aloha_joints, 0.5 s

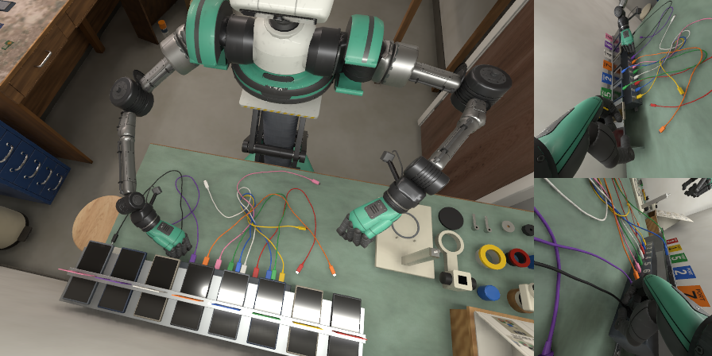R joints 54 51 -59 79 102 -46 -95, 590 -223 29, 51 3 -86, -1 100 3, 0, tips 18 37 106, 19 56 106, 7 43 74, -10 40 66, -21 39 60. L joints 93 84 -81 118 97 -54 -40, 479 281 232, 34 15 -93, -42 91 0, 14, tips 17 -26 106, 17 -68 108, 6 -44 75, -10 -40 66, -21 -39 60. Torso joints 263. Base. Camera 672 90 909, -41 -9 -91, -20 98 0
[1.623, 1.470, -1.412, 2.058, 1.693, -0.935, -0.693, 0.15, 0.017, -0.026, 0.106, 0.017, -0.068, 0.108, 0.006, -0.044, 0.075, -0.010, -0.040, 0.066, -0.021, -0.039, 0.060, 0.943, 0.897, -1.035, 1.386, 1.788, -0.796, -1.659, 0.00, 0.018, 0.037, 0.106, 0.019, 0.056, 0.106, 0.007, 0.043, 0.074, -0.010, 0.040, 0.066, -0.021, 0.039, 0.060, 0.263, 0.000, 0.000, 0.000]

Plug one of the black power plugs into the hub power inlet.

[1.624, 1.475, -1.411, 2.064, 1.693, -0.935, -0.691, 0.16, 0.017, -0.026, 0.106, 0.018, -0.068, 0.107, 0.006, -0.044, 0.074, -0.010, -0.040, 0.066, -0.022, -0.039, 0.059, 0.931, 0.938, -1.029, 1.450, 1.774, -0.775, -1.621, 0.14, 0.017, 0.028, 0.106, 0.017, 0.067, 0.109, 0.007, 0.043, 0.075, -0.010, 0.040, 0.066, -0.021, 0.039, 0.059, 0.263, 0.001, 0.000, 0.001]
